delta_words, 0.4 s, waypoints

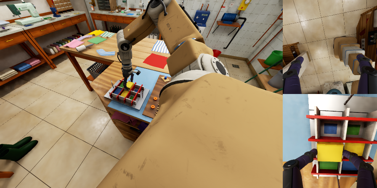R -88 488 499, -1 100 -1, -39 -1 -92, 59, tips 0 -38 146, 0 38 147. L -440 225 -211, 0 100 0, 50 0 87, 126, tips 0 75 146, 0 -74 147. Base. Head -60 50. Camera 565, 0 77 64, 100 0 0

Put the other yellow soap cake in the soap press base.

R left 1 down 1 tipaway 0 close 15t500502500i500497500 L right 0 B500500500
